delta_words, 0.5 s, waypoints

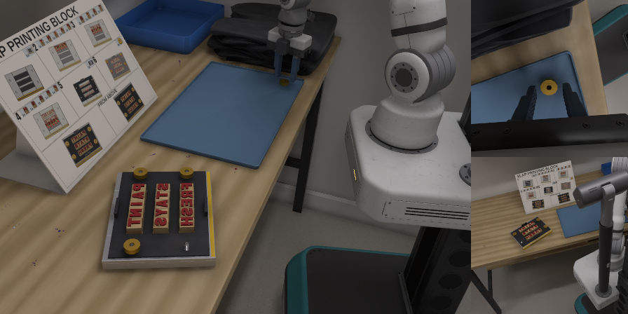R 169 618 1249, 0 100 0, 83 0 -56, 39. Camera 655, 3 59 81, 100 -5 0

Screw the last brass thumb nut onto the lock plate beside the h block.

R left 1 down 18 tipaway 0 close 6
